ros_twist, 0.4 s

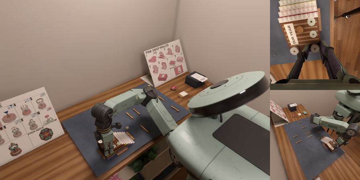R 493 269 905, 0 0 -100, -99 15 0, 32. Base. Camera -26 522 1685, 62 -51 -60, -64 -77 1

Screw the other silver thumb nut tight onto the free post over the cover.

twist: {linear: {x: 0.000, y: 0.000, z: 0.000}, angular: {x: 0.00, y: 0.00, z: 0.01}}
gripper: {position: 0.000}
cmd_vel: {linear: {x: 0.000, y: 0.000}, angular: {z: 0.000}}
